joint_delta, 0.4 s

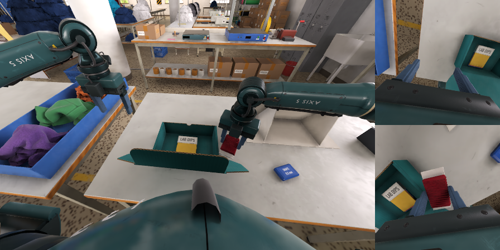R joints 97 38 -100 112 -87 83 98, 408 -124 912, 0 0 -100, -40 -92 0, 51. L joints 100 61 -84 107 -81 102 47, 427 289 1019, 0 0 -100, 0 -100 0, 85. Torso joints 356. Base. Head 6 45. Camera 110 8 1286, 70 7 -71, 10 -99 0

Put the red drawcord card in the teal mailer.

R480313523361506507416490 B500500500
